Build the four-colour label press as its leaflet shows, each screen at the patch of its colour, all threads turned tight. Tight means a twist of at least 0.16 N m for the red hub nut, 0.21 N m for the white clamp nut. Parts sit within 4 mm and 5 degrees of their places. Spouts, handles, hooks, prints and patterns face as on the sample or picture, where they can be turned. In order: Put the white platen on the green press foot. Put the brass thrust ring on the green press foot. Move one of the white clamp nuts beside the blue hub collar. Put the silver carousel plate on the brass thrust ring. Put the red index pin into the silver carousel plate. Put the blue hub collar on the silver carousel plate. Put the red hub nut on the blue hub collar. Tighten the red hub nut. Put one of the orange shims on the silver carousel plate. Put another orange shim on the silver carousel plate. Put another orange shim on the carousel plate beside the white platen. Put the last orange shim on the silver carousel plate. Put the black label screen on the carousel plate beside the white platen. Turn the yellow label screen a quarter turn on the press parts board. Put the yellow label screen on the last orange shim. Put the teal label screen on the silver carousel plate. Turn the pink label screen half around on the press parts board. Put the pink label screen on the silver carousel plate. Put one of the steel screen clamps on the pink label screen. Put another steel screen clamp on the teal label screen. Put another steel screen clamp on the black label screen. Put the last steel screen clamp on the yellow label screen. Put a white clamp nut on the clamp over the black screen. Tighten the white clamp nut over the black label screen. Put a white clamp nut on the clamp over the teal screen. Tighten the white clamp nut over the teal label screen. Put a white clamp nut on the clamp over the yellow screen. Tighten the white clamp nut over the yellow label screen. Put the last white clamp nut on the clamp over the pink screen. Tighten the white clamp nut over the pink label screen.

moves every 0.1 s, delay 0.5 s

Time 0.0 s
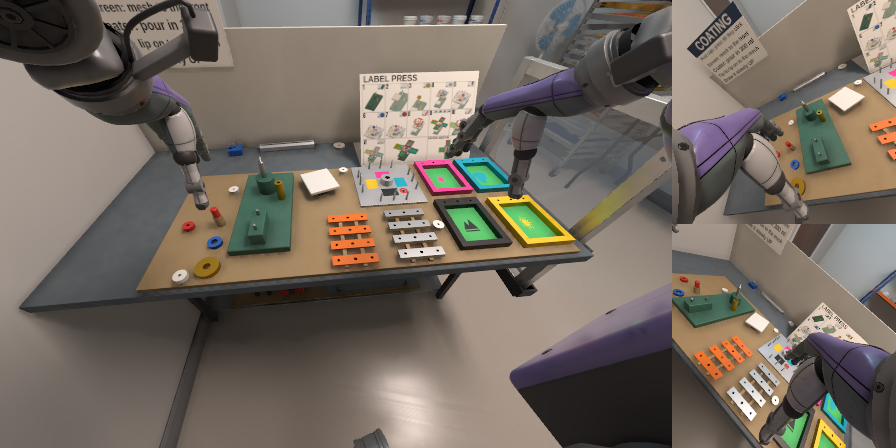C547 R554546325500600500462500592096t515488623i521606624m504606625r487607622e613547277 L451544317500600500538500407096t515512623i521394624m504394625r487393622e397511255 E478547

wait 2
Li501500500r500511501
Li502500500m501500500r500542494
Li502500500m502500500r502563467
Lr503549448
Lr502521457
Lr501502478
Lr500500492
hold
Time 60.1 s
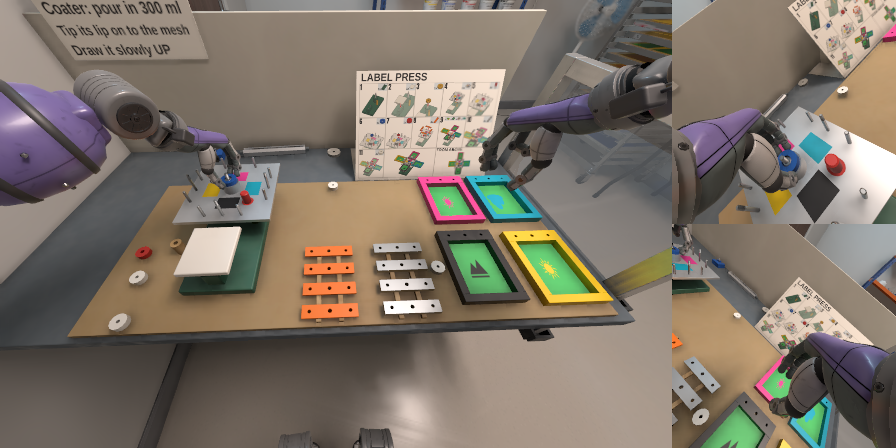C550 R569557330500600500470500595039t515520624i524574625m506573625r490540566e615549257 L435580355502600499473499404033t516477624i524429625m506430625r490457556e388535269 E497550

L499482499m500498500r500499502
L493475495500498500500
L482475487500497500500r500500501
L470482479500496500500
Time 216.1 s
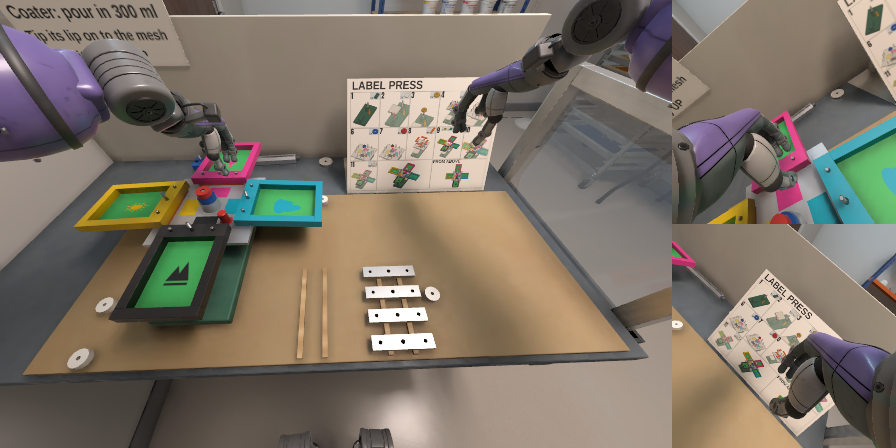C550 R568557365500600500470500595039t515520624i524573625m506574625r490540566e608512274 L441571355500600505506505400031t515476624i523430626m506430625r490460566e391513272 E497550

L550509474
L551511474e538499524
L551512474499501500500e542499523
L550513473e544501521
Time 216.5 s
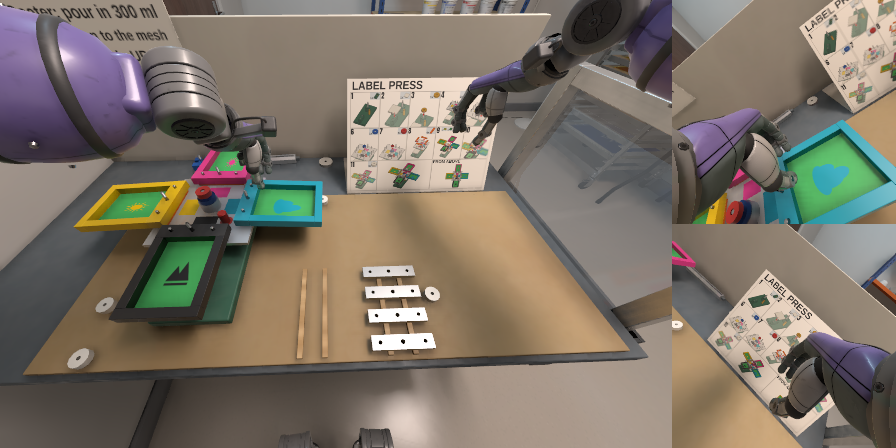C550 R568557365500600500470500595039t515520624i524573625m506574625r490540566e608512274 L463571343500600504505504400031t515476624i523430626m507430625r490460566e399510279 E497550

L549515473e547505519
L549518474e551509517
L548519476499500500500
L548523476
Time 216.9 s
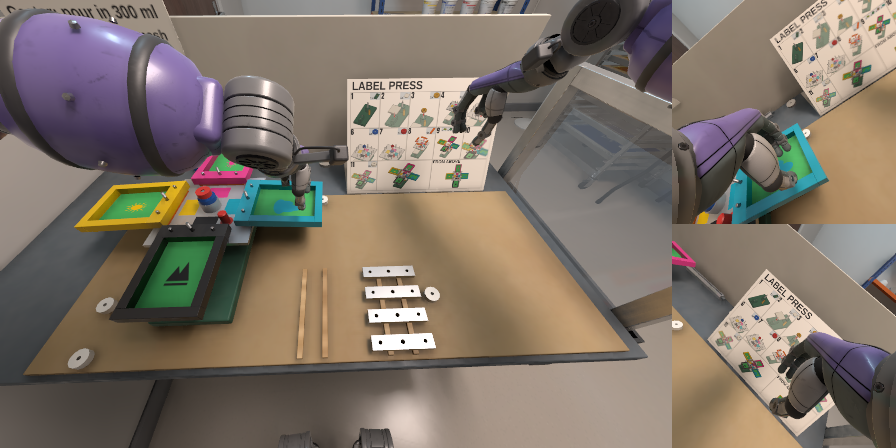C550 R568557365500600500470500595039t515520624i524573625m506574625r490540566e608512274 L484575332500600503505503400031t515476624i523430626m507430625r490460566e413509289 E497550

L544528477499501500500
L537531480
L525529486
L513524493500500499500e513528500
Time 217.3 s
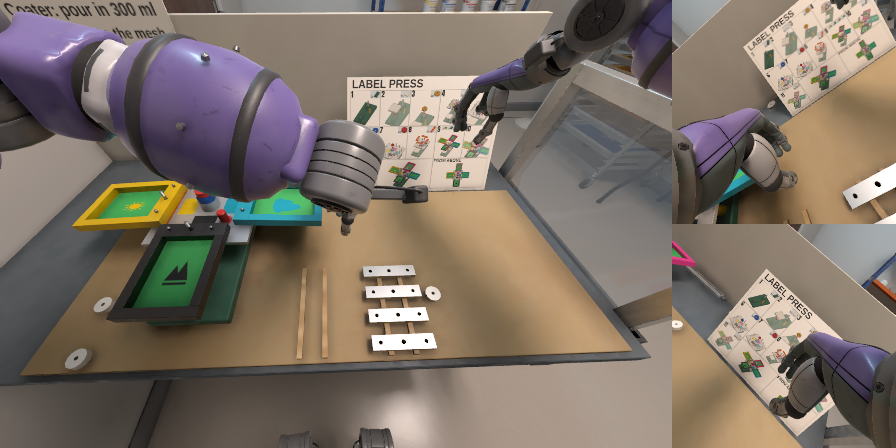C550 R568556364500600500470500595039t515520624i524573625m506574625r490540566e608511274 L505580321500600502504502400031t515476624i523430626m507430625r490460566e433510297 E497550

L504514498e502520500
L500505500e499508500
hold
hold
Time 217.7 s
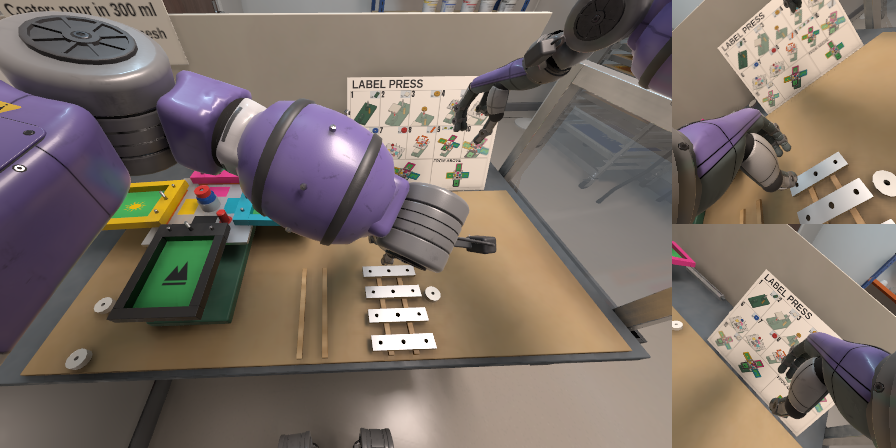C550 R568556364500600500470500595039t515520624i524573625m506574625r490540566e608511274 L523591311500600500504500400031t515476624i523430626m507430625r490460566e454519301 E497550

L500506500e497510500
L500514500e497522499
L500515501e496522499
L500512500t500498500i500504500m500502500e497517499
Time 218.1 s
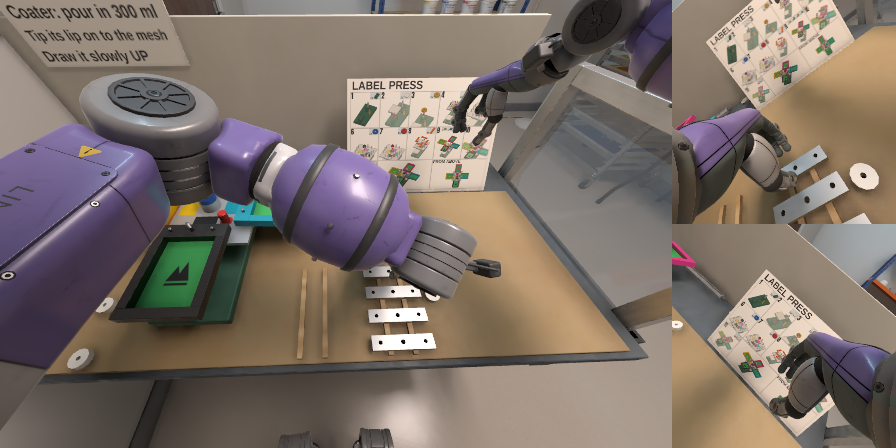C550 R568557364500600500470500595039t515520624i524573625m506574625r490540566e608512274 L527598310500600500504500400031t515476624i523430626m507430625r490460566e457527301 E498550

L500510500t500495500i500506500m500505500e499512499
L500509500i500506500
Lt500495500i500506500m500505500
Lt500501500i500501499m500505500
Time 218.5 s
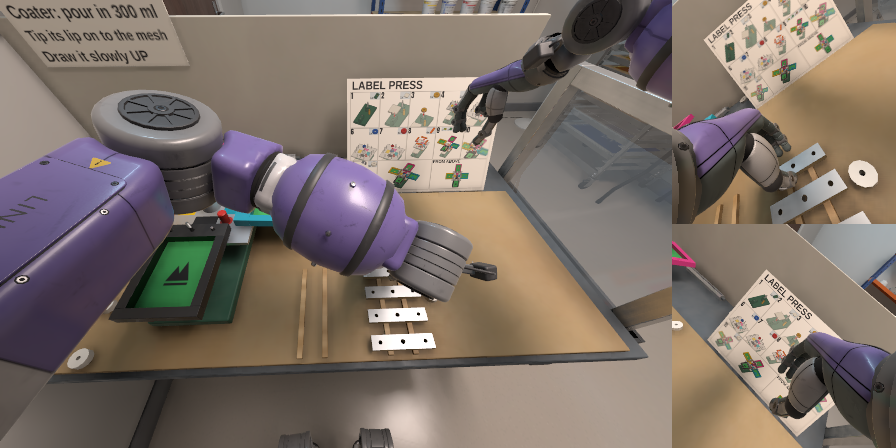C550 R568557365500600500470500595039t515520624i524573625m506574625r490540566e608512274 L526601310500600500504500400031t515476624i523430626m507430625r490460566e456532301 E497550

Lt501495498i500504498m500502499
L500501500t502482495i499509497m499506497r500499498
Lt503472490i498513496m499510495r500500497
L500500500t503470489i498514496m499512495r500500497
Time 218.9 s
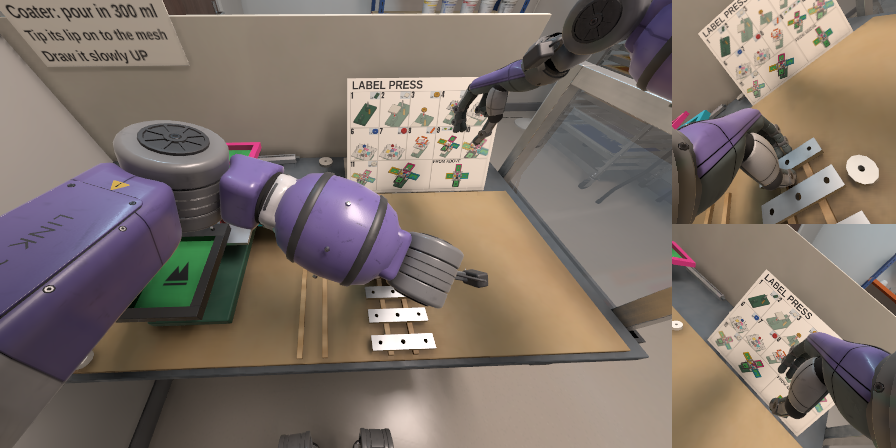C550 R568557364500600500470500595039t515520624i524573625m506574625r490540566e608512274 L526606310500600500504500400023t515473624i523435626m507434625r490460566e456537300 E497550

Li498515495r500500497
Lr500500497
Lr500500497
Lr500500497
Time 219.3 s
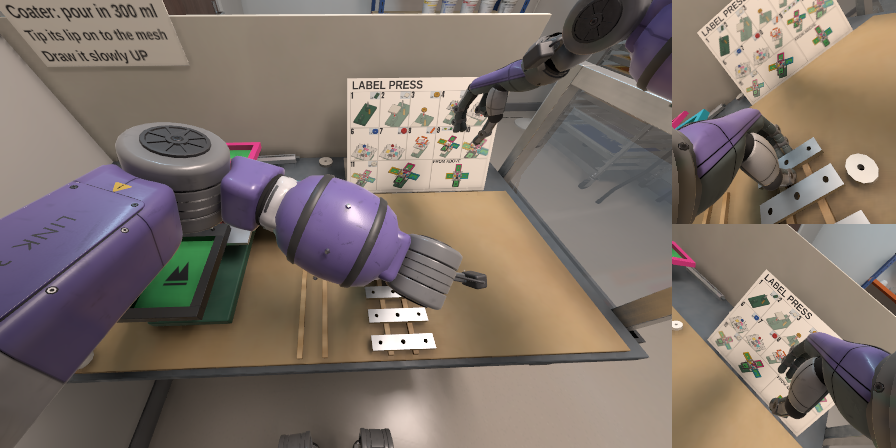C550 R568557364500600500470500595039t515520624i524573625m506574625r490540566e608512274 L526606310500600500504500400020t515472624i524437625m506437625r490460565e456538300 E497550

L499494501
L498482501r500499498
L491469505
L481461510e477475502
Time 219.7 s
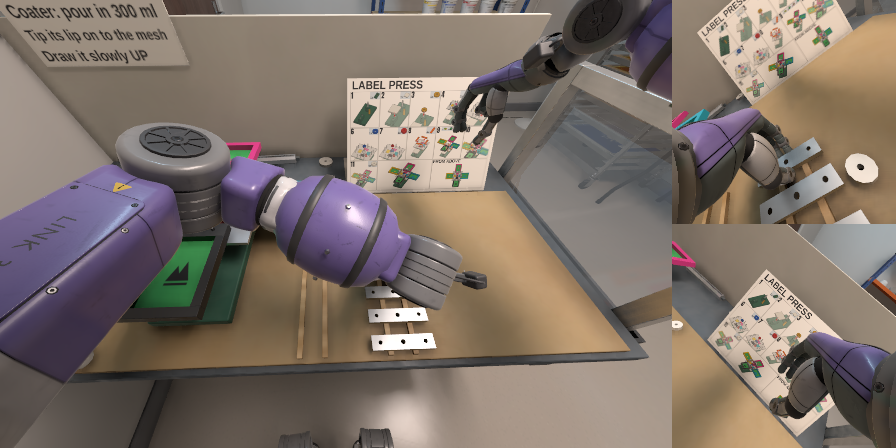C550 R568557364500600500470500595039t515520624i524573625m506574625r490540566e608512274 L526606310500600500504500400018t514470624i524438625m506437625r490460561e456538300 E497550

L470460516t504472489m500513494r500499499e463470501
L462464520
L458470523
L455473525r499499499
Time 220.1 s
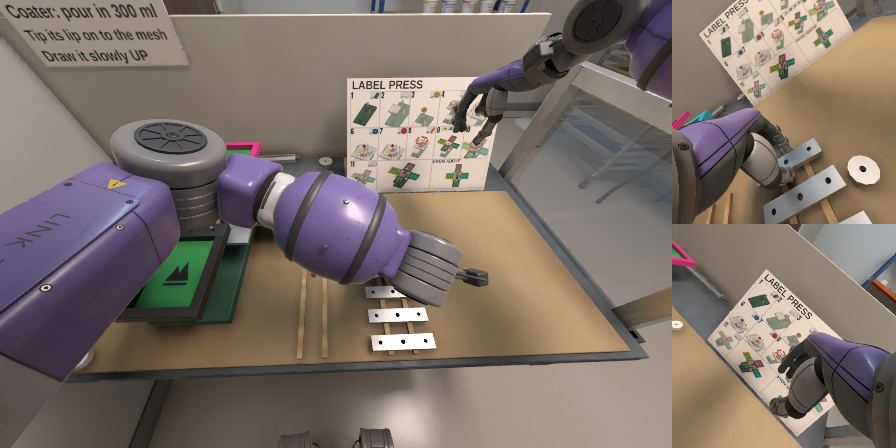C550 R568557364500600500470500595039t515520624i524573625m506574625r490540566e608512274 L526603310500600500504500400018t514470624i524438625m506437625r490459558e455536301 E497550

L454478525e451485486
L452480525e452486482
L452482525e456489480
L453484525500499500500e459494479
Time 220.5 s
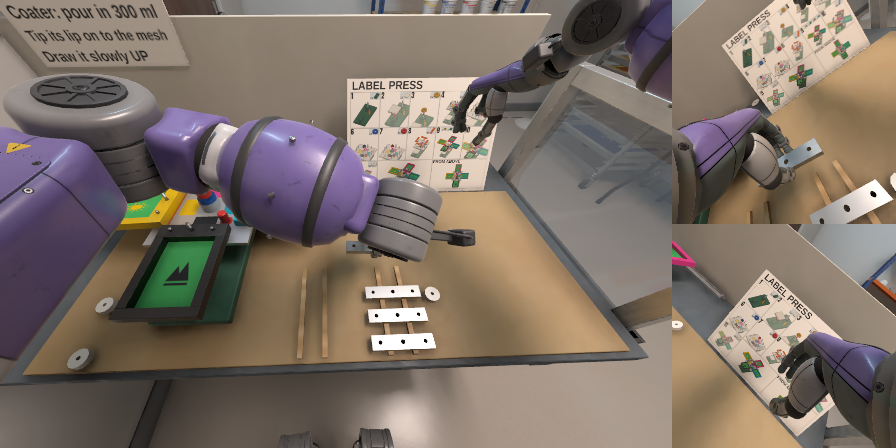C550 R568557364500600500470500595039t515520624i524573625m506574625r490540566e608512274 L515588316501600500504500400018t514470624i524438625m507437625r490458557e442526301 E498550

L452487525e463496478
L452486526e466496477
L451489527t505472489e469498477
L451491527e473500478
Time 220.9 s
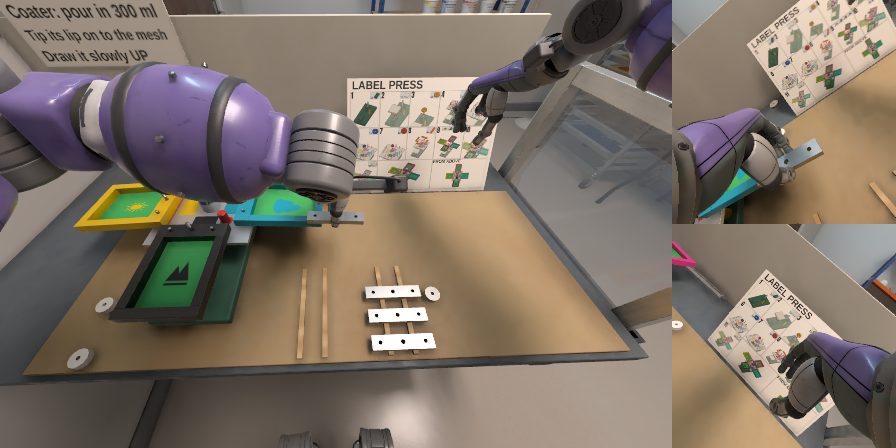C550 R568558365500600500470500595039t515520624i524573625m506574625r490540566e608512274 L495578326500600500504500400018t514470624i524438625m507437625r489457556e420520295 E497550

L450491527e476501479
L450491526e480501481
L450494526e484502484
L450496527e487503486
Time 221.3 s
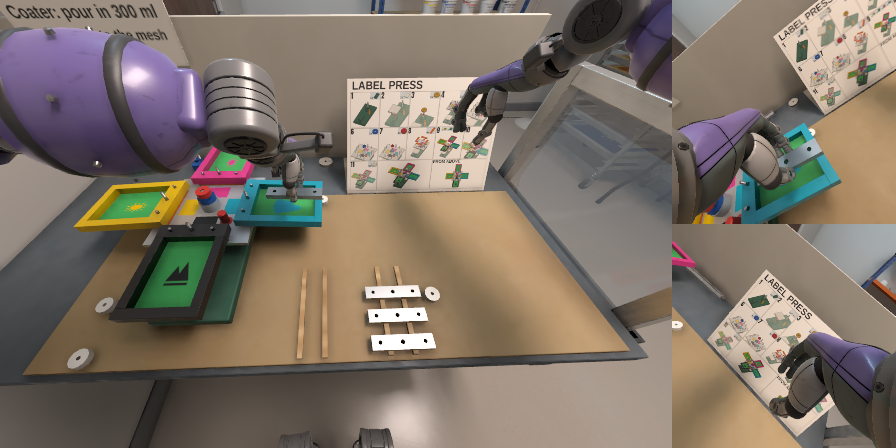C550 R568557365500600500470500595039t515520624i524573625m506574625r490540566e608512274 L475572337501600500504500400018t514470624i524438625m507437625r489457556e404517286 E497550

L451500526500499500500e490504489
L455504524e493505492
L463508519e496506496
L478512512501500500500e499506500
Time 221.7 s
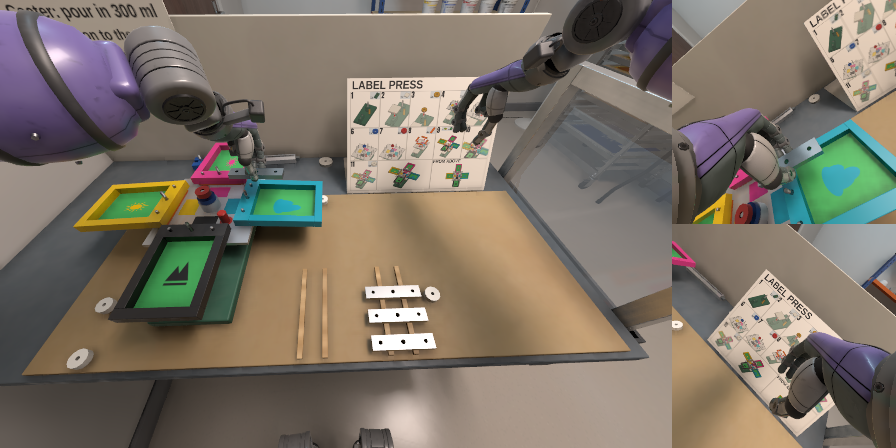C550 R568557364500600500470500595039t515520624i524573625m506574625r490540566e608512274 L454568348501600500504500400018t515470624i524438625m507437625r489457556e394517277 E497550

L490511506
L497505502
hold
hold
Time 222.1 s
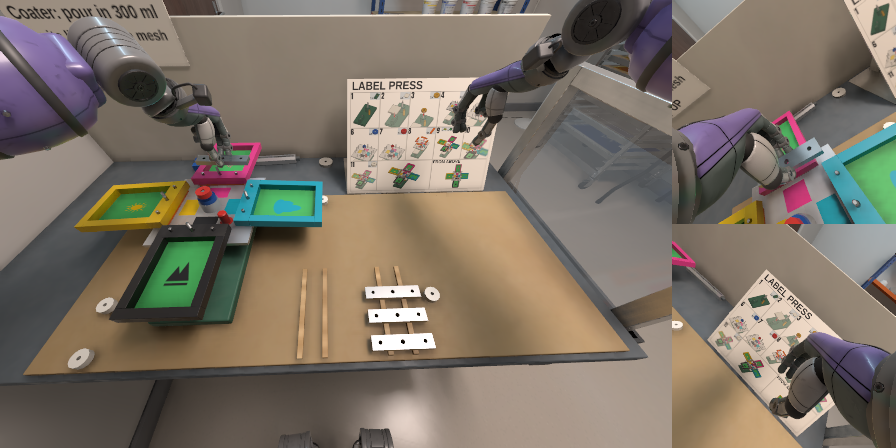C550 R568557365500600500470500595039t515520624i524573625m506574625r490540566e608512274 L433569359501600500505500400018t515470624i524438625m507437625r489457556e390520273 E497550

hold
hold
L500501499500500499500
L499504499500499498500
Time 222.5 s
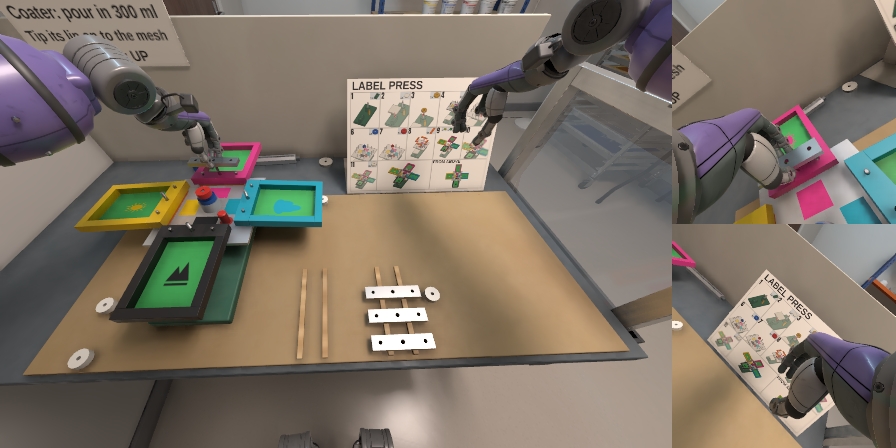C550 R568557365500600500470500595039t515520624i524573625m506574625r490540566e608512274 L427573363501600500505500400018t515470624i524438625m507437625r489457556e390521272 E497550

L499507500
L500508500
L501509500
L501510500
L500507500
L500502500
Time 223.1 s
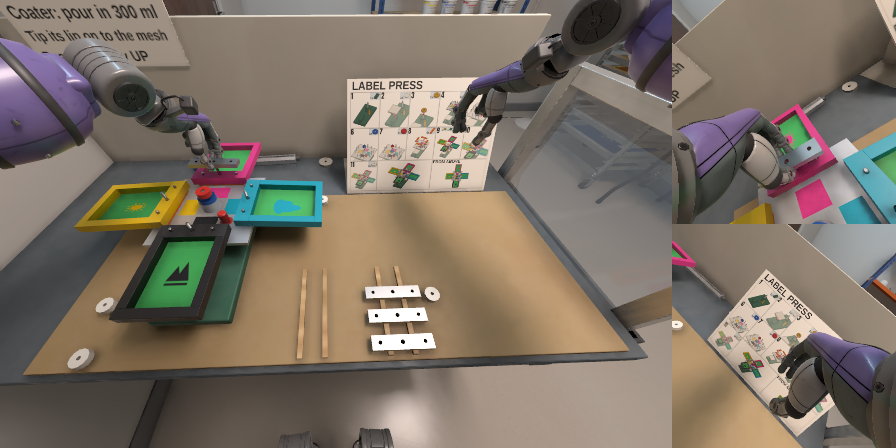C550 R568557365500600500470500595039t515520624i524573625m506574625r490540566e608512274 L427573362502600501506500400018t515470624i524438625m507437625r489457556e389522272 E497550

hold
hold
L500499500501500500500
L500500500502500500500
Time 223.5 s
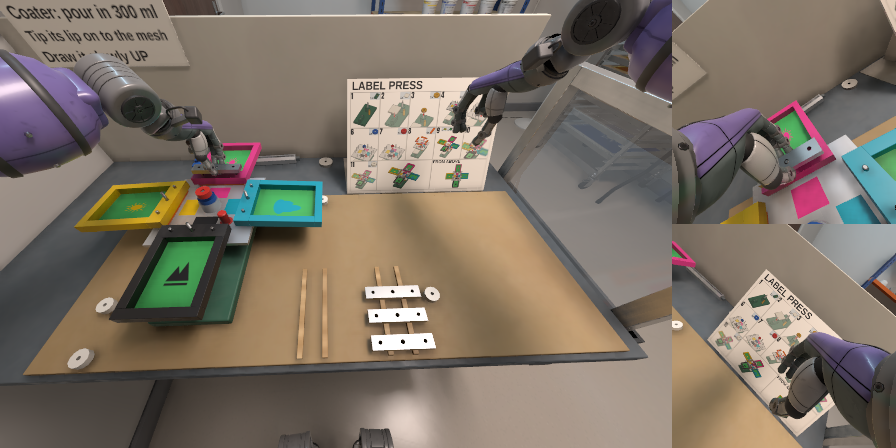C550 R568557365500600500470500595039t515520624i524573625m506574625r490540566e608512274 L427577362503600501506500400018t515470624i524438625m507437625r489457556e389524272 E497550

L500503500
L500506500
hold
Lt505472489
hold
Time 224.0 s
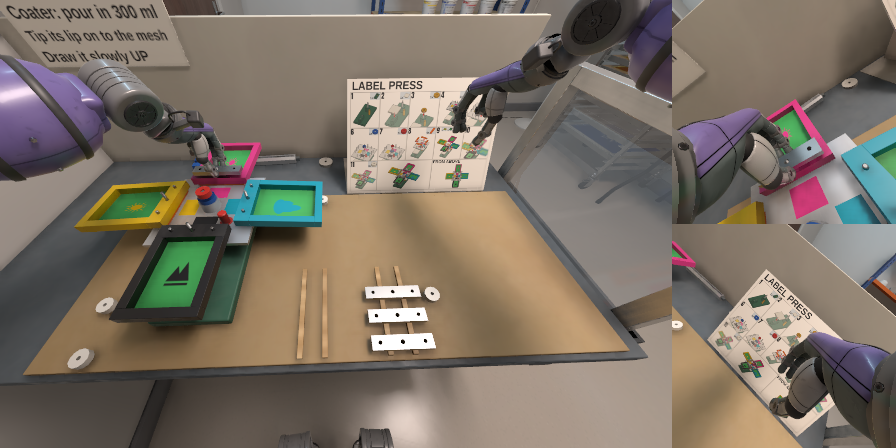C550 R568557365500600500470500595039t515520624i524573625m506574625r490540566e608512274 L427578362503600502506501400018t515470624i524438625m507437625r489457556e389524272 E497550

hold
L500501500t502485496i498508498m499507498
Lt499500500i500501500m500501500
Lt500501500i500499500m500499500
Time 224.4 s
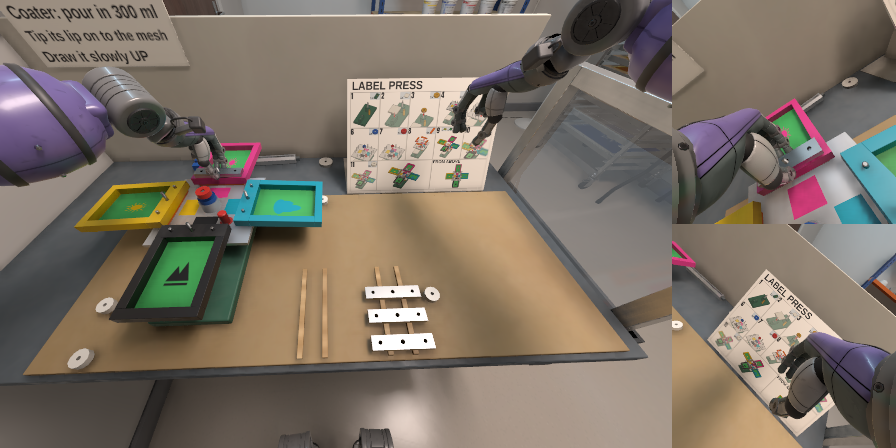C550 R568557365500600500470500595039t515520624i524573625m506574625r490540566e608512274 L427580362503600502506502400018t515470624i524438625m507437625r489457556e389525272 E497550

Lt500501500i500499500m500498500
Lt500501499i500498499m500498499
Lt500502500i500497500m500498500
Lt500503500i500496500m500497500
Lm500498500r500501502
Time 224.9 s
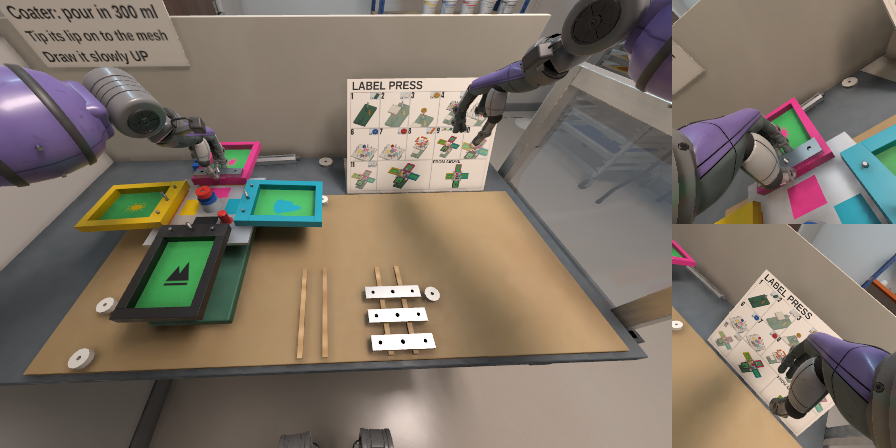C550 R568557365500600500470500595039t515520624i524573625m506574625r490540566e608512274 L427580363503600502506502400020t515471624i524437626m507436625r489457556e389525272 E497550

L500494500t500501500r500501505
L500485500m499499500r501501505
L505481497t500501500i499499499m499498500r501501506
L513485492500500501500r500501505
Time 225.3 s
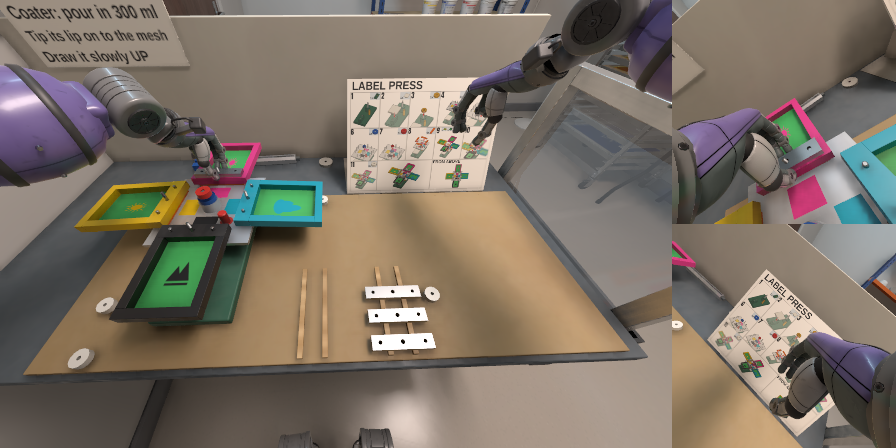C550 R568557365500600500470500595039t515520624i524573625m506574625r490540566e608512274 L427580363503600502506502400024t515473624i524434625m507434625r489457556e389525272 E497550

L524491484i500499500r500501504e501493501
L535495477e503493503
L543498472e504494504
L547499471
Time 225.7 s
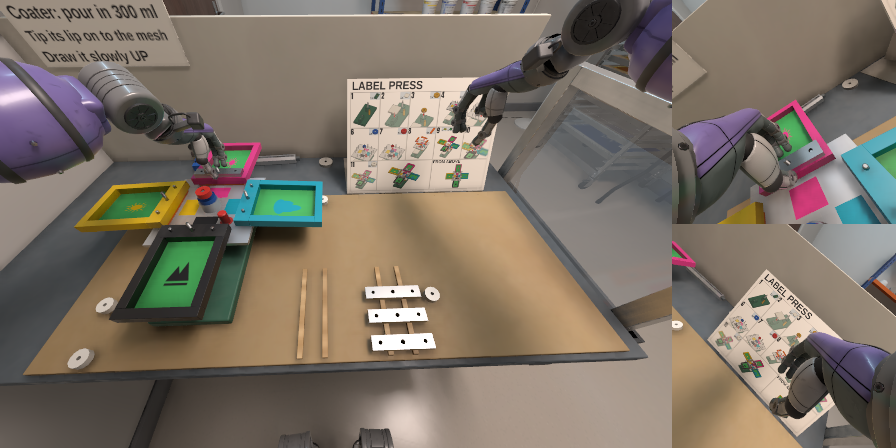C550 R568557365500600500470500595039t515520624i524573625m506574625r490540566e608512274 L427577362503600502506502400029t515475624i524431626m507432625r490458560e389524272 E497550

L548502470
L546503470499501500500
L547504469e518497518
L546505470e521497520
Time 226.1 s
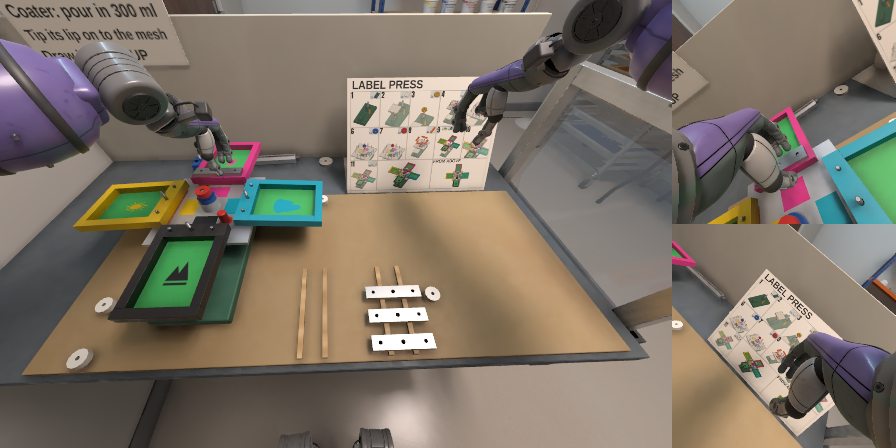C550 R568557364500600500470500595039t515520624i524573625m506574625r490540566e608512274 L436573356502600502506502400031t515476624i524430625m506430625r490459565e389521272 E497550

L546506471499500501500e526497523
L547506471e531499525
L548508470499501500500e534500525
L547509470
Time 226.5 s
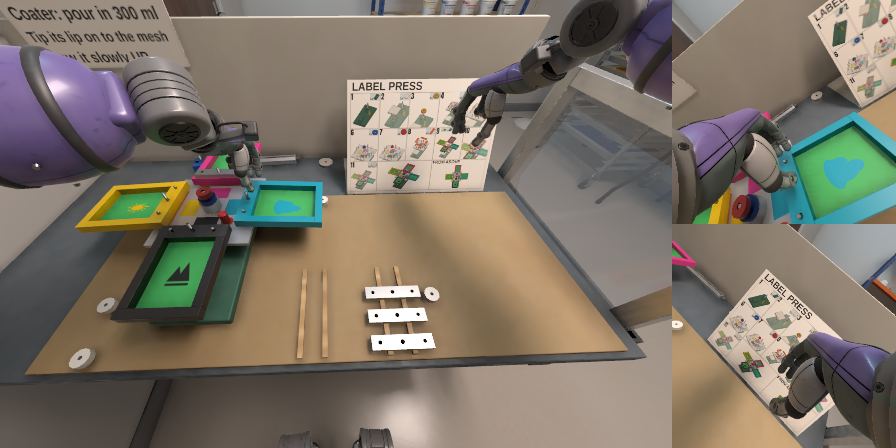C550 R568558365500600500470500595039t515520624i524573625m506574625r490540566e608512274 L456573344502600503506503400031t515476624i524430625m506430625r490460566e393521276 E498550

L546510470
L546511470
L545512471e550506519
L546513471499501501500e553506517
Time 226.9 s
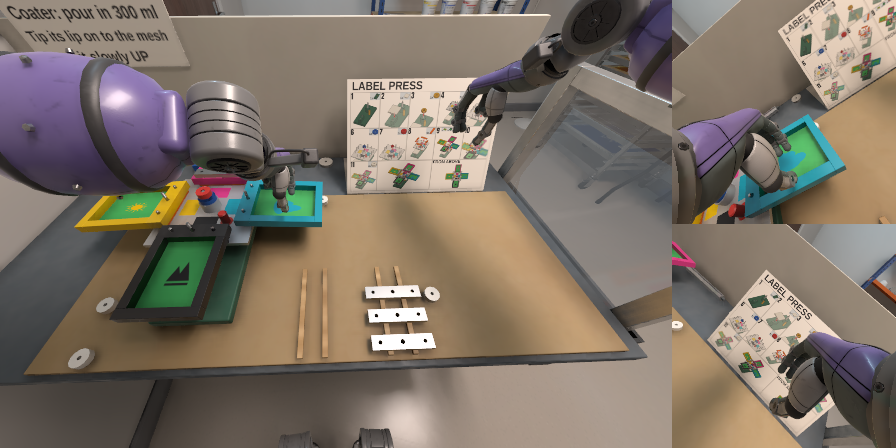C550 R568557365500600500470500595039t515520624i524573625m506574625r490540566e608512274 L476575331501600502506502400031t515476624i524430625m506430625r490460566e403520285 E498550

L546516471e554510514
L544519471e554516509
L542521473e553518504
L537526476e546522500
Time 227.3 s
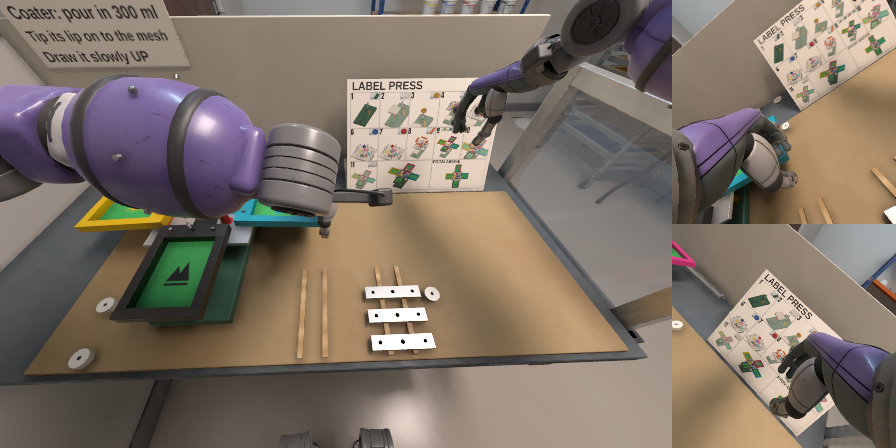C550 R568558365500600500470500595039t515520624i524573625m506574625r490540566e608512274 L495580319501600502505501400031t515476624i524430625m506430625r490460566e420522295 E497550

L529528481e534531497
L517525489e518534495
L507517496e505526496
L502508499
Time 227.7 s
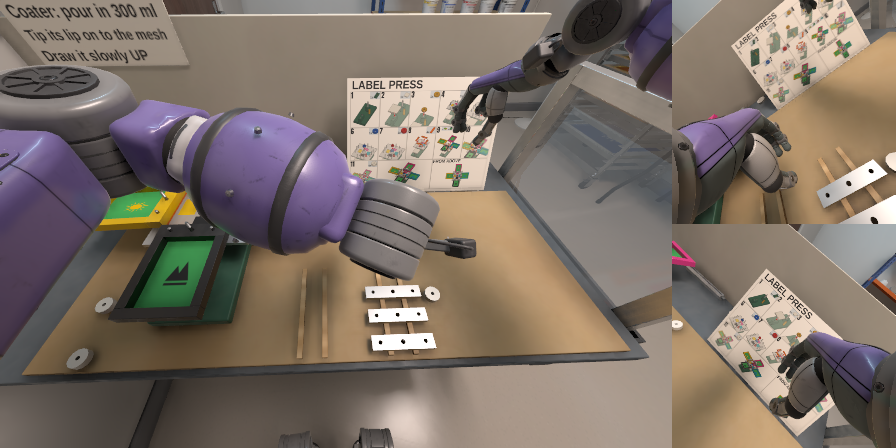C550 R568557364500600500470500595039t515520624i524573625m506574625r490540566e608512274 L514586306500600501504501400031t515476624i524430625m506430625r490460566e443526301 E497550

hold
hold
hold
L499507500499501500500e497511498
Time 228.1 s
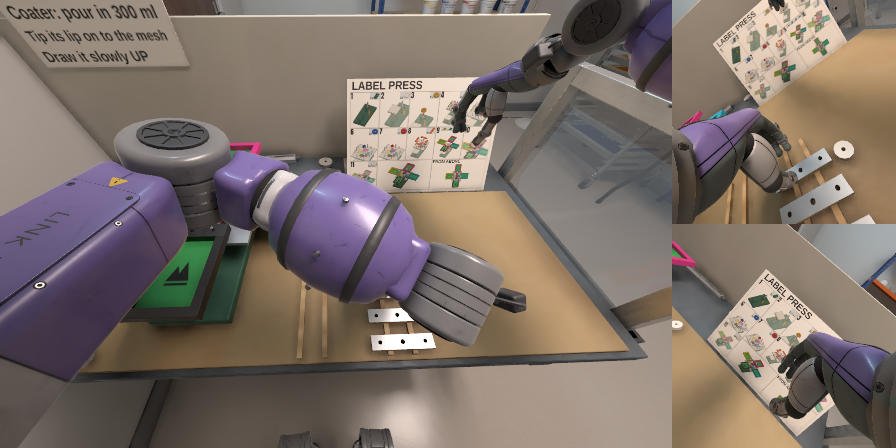C550 R568557365500600500470500595039t515520624i524573625m506574625r490540566e607512274 L526597299500600501504501400031t515476624i524430625m506430625r490460566e458538300 E497550

L499514500e495521496
L499515500e496522495
L500512500t500498500i500503500m500502500e497517496
L500510500t500492500i500505500m500508500
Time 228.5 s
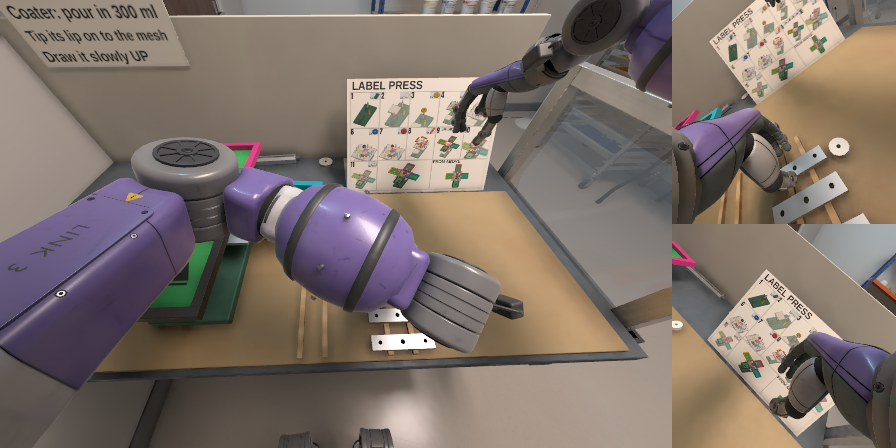C550 R568557365500600500470500595039t515520624i524573625m506574625r490540566e608512274 L527599298500600501504501400031t515476624i524430625m506430625r490460566e458541300 E497550

L500509500t500491500i500505500m500509500
Lt500496500i500505500m500504500
L500502500t500502500i500505500m500499500
Lt501494498i499503499m500503498
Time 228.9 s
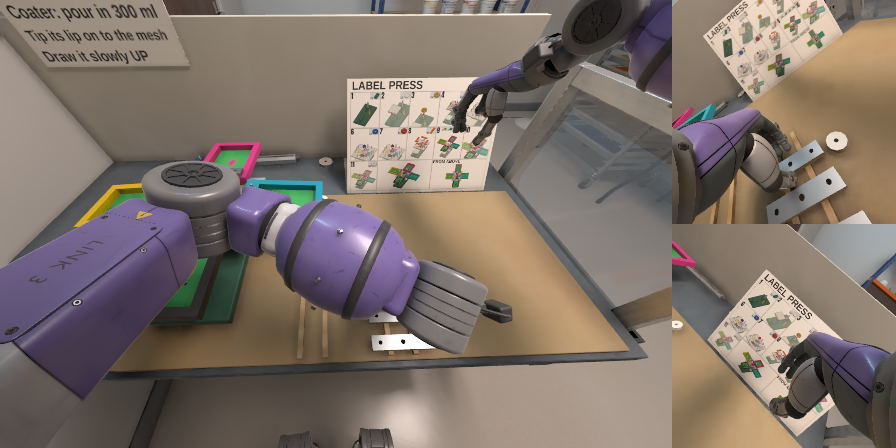C550 R568557365500600500470500595039t515520624i524573625m506574625r490540566e608512274 L527604298500600500503500400031t515476624i524430625m506430625r490460566e457547298 E497550

Lt502481495i498507498m500509497r500500498
L500501500t503471490i498511496m499513495r500500497
Lt503470488i498513495m499514494r500500497
Li498514495m499515494r500500497
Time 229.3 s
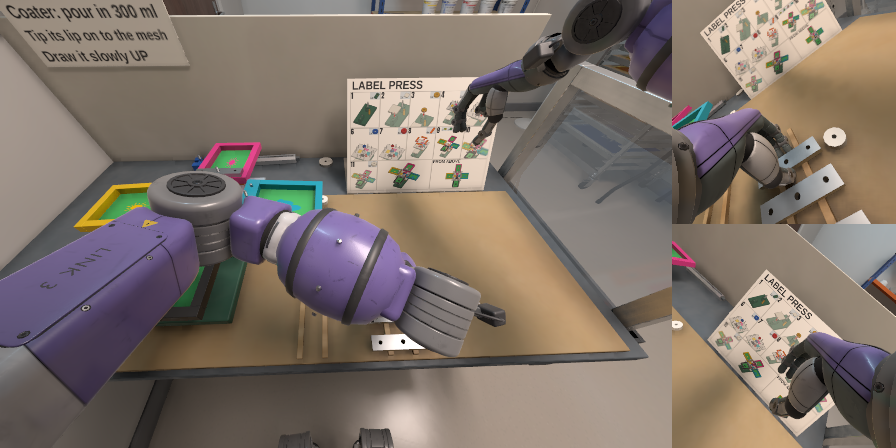C550 R568557365500600500470500595039t515520624i524573625m506574625r490540566e608512274 L527606298500600500503500400021t515472625i524435626m506436626r490460566e457550297 E497550

Lr500500497
Lr500500497
Lr500499497
hold
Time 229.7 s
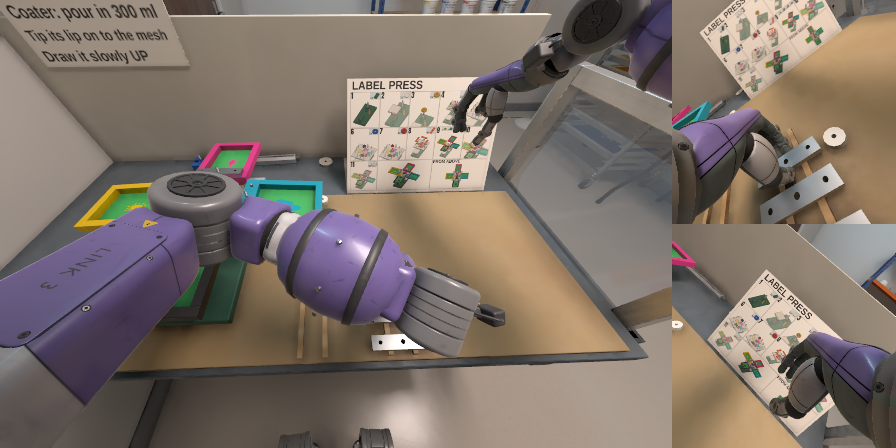C550 R568557365500600500470500595039t515520624i524573625m506574625r490540566e608512274 L527606298500600500503500400018t515470624i524436625m506437625r490459563e457550298 E497550

L499499500r500499498
L498489501500503500500
L494478504500507500500r500499498
L483469510500513500500
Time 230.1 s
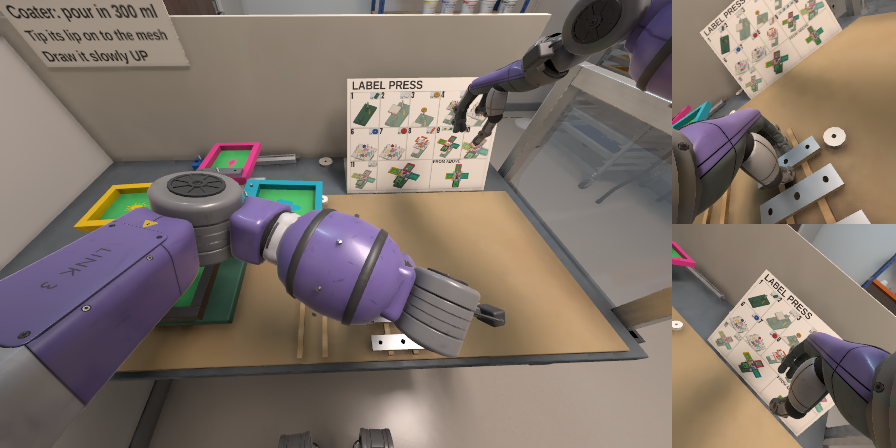C550 R568557365500600500470500595039t515520624i524573625m506574625r490540566e608512274 L527606298500600500503500400018t515470624i523436625m506437625r490459560e457550297 E497550

L471465516500518500500
L463466521500522500500e436466499
L458469523500525500500e427466490
L455472525499527500500e424470480
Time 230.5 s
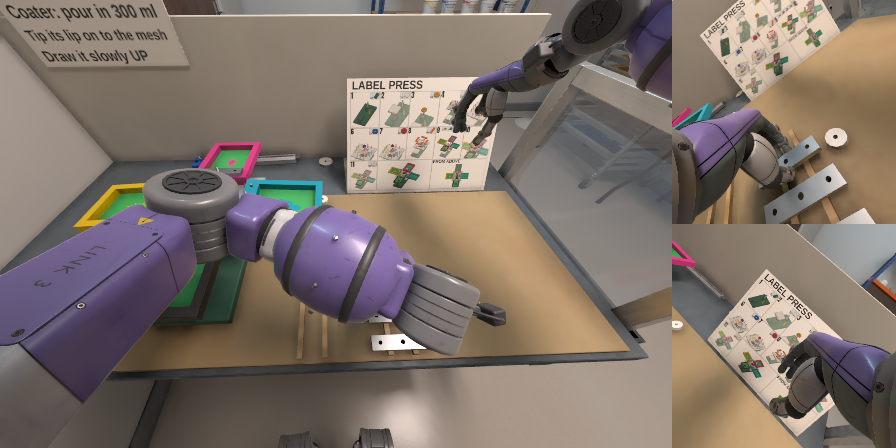C550 R568557364500600500470500595039t515520624i524573625m506574625r490540566e608512274 L526604298500600500500500400018t515469624i523436625m506437625r490458557e456550298 E497550

L455475525499528500500e426476471
L454477526500528500500e436479466
L454478526500528500500e446481464
L453481526500529500500
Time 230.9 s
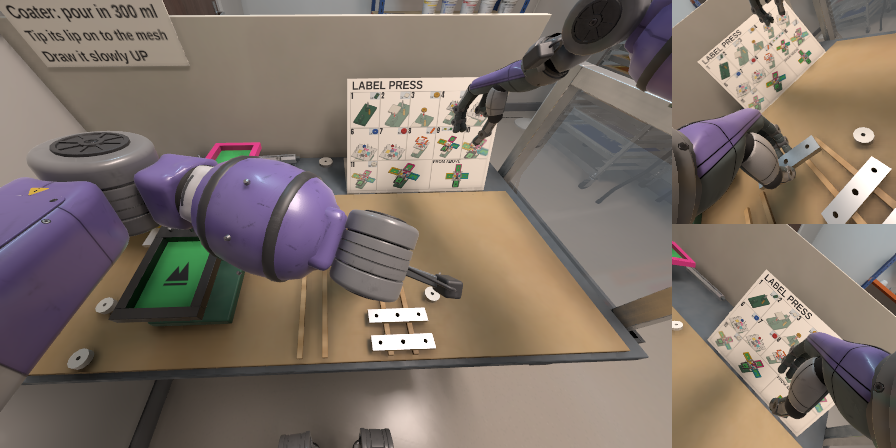C550 R568557365500600500470500595039t515520624i524573625m506574625r490540566e608512274 L514590305500600500473500404018t515469624i523436625m506437625r490457556e437539299 E498550

L452480528500529500500
L451484528500529500500
L453484527500528500500t502472489m499515493r500499500
L452487527500528500500
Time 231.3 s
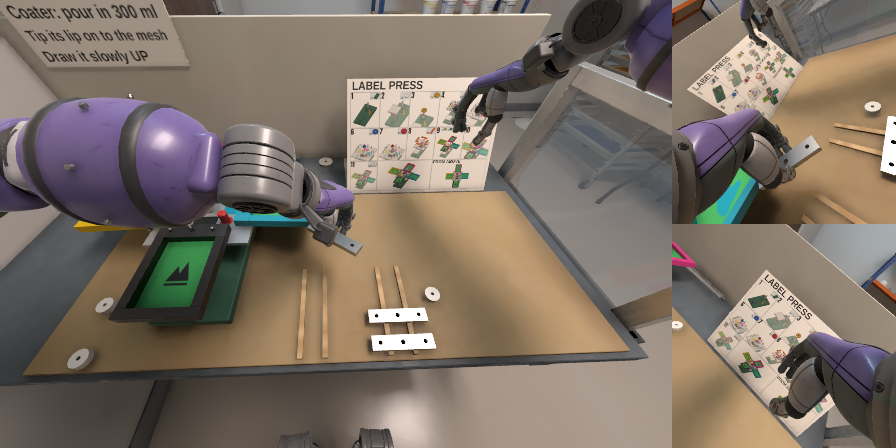C550 R568557364500600500470500595039t515520624i524573625m506574625r490540566e608511274 L495580316499600500438499422018t515469624i523436625m506437625r490457556e407527288 E497550

L453489526500527500500
L455494525500525500500
L461499522500521500500
L473506515500516500500
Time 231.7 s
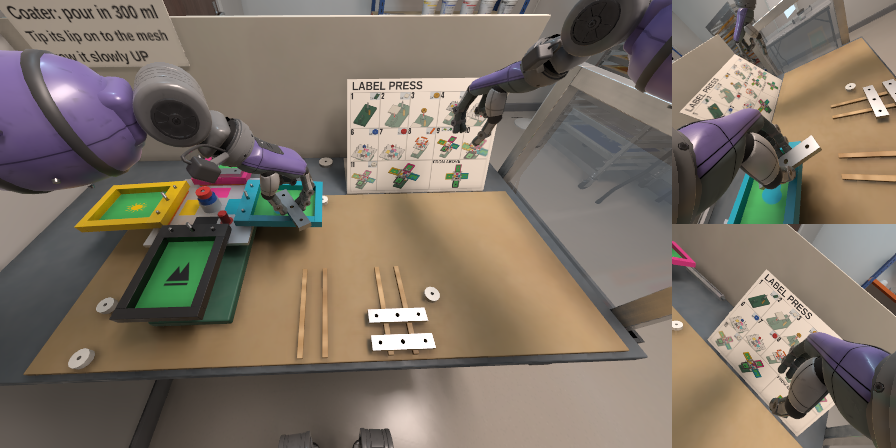C550 R568558365500600500470500595039t515520624i524573625m506574625r490540566e608512274 L475573327500600500412499453018t515469624i523436625m506437625r490457556e393524276 E497550

L486511507500510501500e506502506
L495509502500505501500
hold
hold
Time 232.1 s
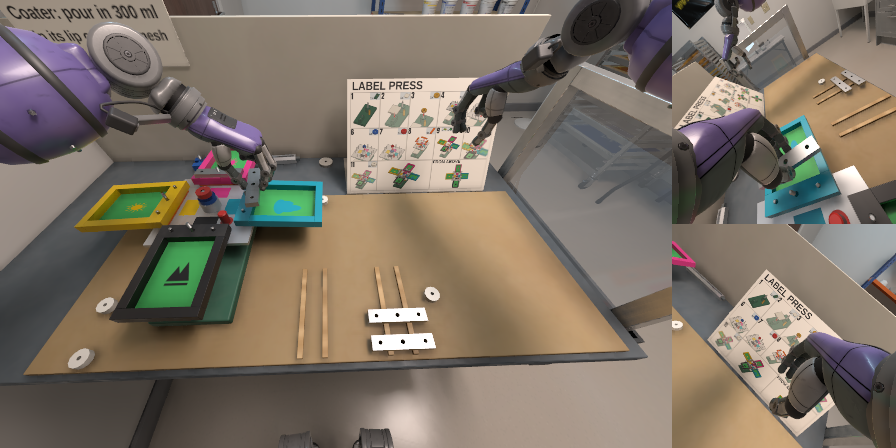C550 R568557365500600500470500595039t515520624i524573625m506574625r490540566e608512274 L455569338500600500401500488018t515470624i523436625m505437625r490456556e392527276 E498550

hold
L501503499501500501500
L501505499502500501500
L500508499
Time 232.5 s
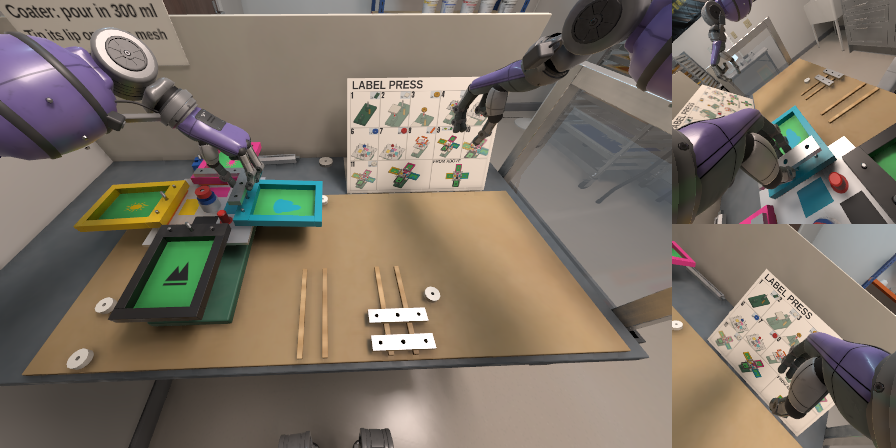C550 R568557364500600500470500595039t515520624i524573625m506574625r490540566e608512274 L449572341501600500400501500018t515470624i523436625m505437625r490456556e395528278 E497550

L500509500
L500510500
L500509500
L500506500
